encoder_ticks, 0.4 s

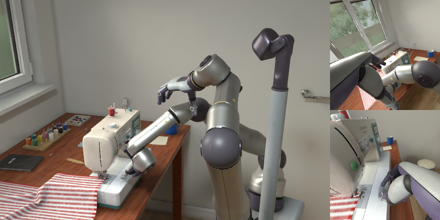R joints -39 61 76 107 -71 0, 577 46 122, 68 13 -72, 7 -99 -11, 0, tips 16 34 137, 24 67 138, 6 33 87, -11 28 77. L joints -71 -17 117 -51 66 78, 290 79 507, 23 -29 -93, -96 6 -26, 106, tips 17 12 136, 28 -115 137, 6 -116 138, -18 -116 134. Camera -284 1107 928, 49 -80 -35, -85 -52 -1
1599,2741,2912,3271,1241,2044,0,16,34,137,24,67,138,6,33,87,-11,28,77,1235,1858,3378,1469,2800,2931,106,17,12,136,28,-115,137,6,-116,138,-18,-116,134

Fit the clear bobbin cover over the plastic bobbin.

1599,2768,2861,3275,1239,2021,0,17,39,136,24,63,137,5,32,85,-11,28,75,1235,1858,3378,1470,2799,2930,106,17,12,136,28,-115,137,6,-116,138,-18,-116,134
